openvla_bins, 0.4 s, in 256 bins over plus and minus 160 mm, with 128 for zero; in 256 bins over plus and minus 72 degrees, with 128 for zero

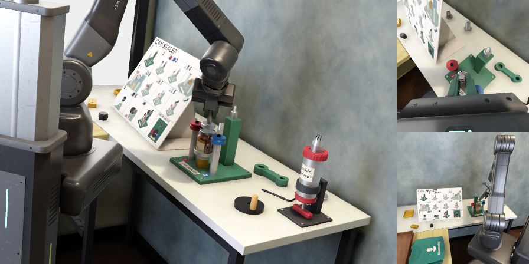R 34 -53 1572, -7 55 83, 99 16 -2, 13. Base. Camera 642, 14 -93 -33

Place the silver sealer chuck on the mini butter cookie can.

127 134 140 128 129 128 0 128 128 128
